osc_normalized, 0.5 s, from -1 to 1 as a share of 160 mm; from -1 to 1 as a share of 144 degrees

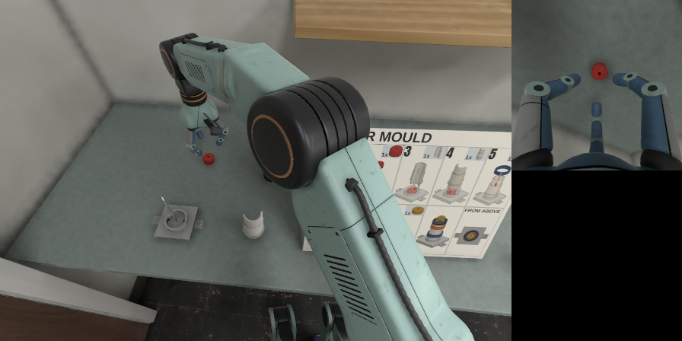R 535 313 897, 1 0 -100, 0 100 0, 56, tips 0 -36 147, 31 18 147, -31 18 147. Base. Camera 57 204 1388, 60 -4 -80, -8 -100 0

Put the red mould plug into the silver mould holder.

[0.000, 0.000, -0.085, 0.000, 0.000, 0.000, 0.22, 0.000, 0.000, 0.000, 0.000, 0.000, 0.000, 0.000, 0.000, 0.000, 0.000, 0.000, 0.000]
